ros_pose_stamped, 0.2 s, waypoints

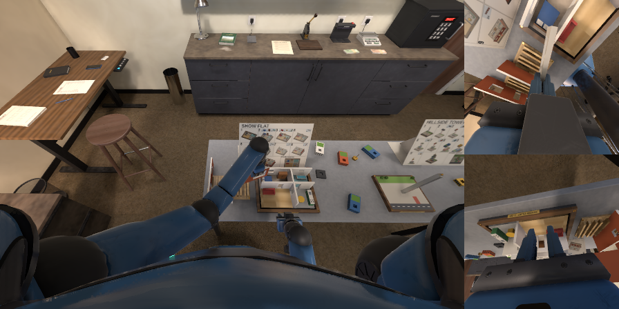R 299 -241 128, 50 -6 -87, 2 100 -5, 24. L 491 -104 205, -1 0 -100, -93 -36 1, 7. Base. Head 0 56. Camera 101 0 951, 56 0 -83, 0 -100 0
right_pose: {position: {x: 0.2994, y: -0.2409, z: 0.1283}, orientation: {x: 0.005, y: 0.966, z: -0.029, w: 0.258}}
right_gripper: {position: 0.0240}
left_pose: {position: {x: 0.4910, y: -0.1038, z: 0.2052}, orientation: {x: 0.824, y: -0.567, z: -0.004, w: 0.000}}
left_gripper: {position: 0.0071}
base: {forward: 0.0000, left: 0.0000, turn_left: 0.000}
head: {pan: -0.001, tilt: 0.977}

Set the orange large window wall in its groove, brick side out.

left_pose: {position: {x: 0.4882, y: -0.1058, z: 0.2049}, orientation: {x: 0.774, y: -0.633, z: -0.004, w: 0.000}}
left_gripper: {position: 0.0001}
base: {forward: 0.0000, left: 0.0001, turn_left: 0.000}
